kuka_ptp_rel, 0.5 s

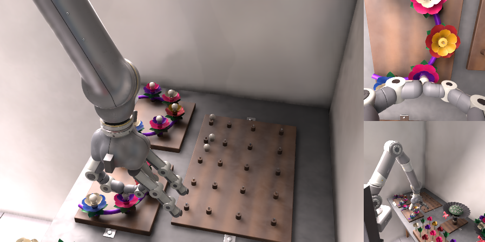R joints 39 25 2 131 -9 27 3, 373 -239 874, 1 0 -100, 70 -72 1, 0, tips 0 -15 153, 30 116 164, 0 7 154, -30 116 164. Torso joints 776. Base. Camera 125 -850 1565, 43 67 -61, 84 -54 0

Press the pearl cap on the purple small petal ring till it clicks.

PTP_REL {A1 -0.92, A2 -3.45, A3 2.05, A4 -2.24, A5 -2.90, A6 6.63, A7 1.11}
GRIP(20.2)
SET_thumb({thumb_x 0.0, thumb_y -9.7, thumb_z 2.2})
SET_index({index_x 0.0, index_y 9.0, index_z -6.6})
SET_middle({middle_x 0.0, middle_y 15.3, middle_z 2.6})
SET_ring({ring_x 0.0, ring_y 8.9, ring_z -6.6})
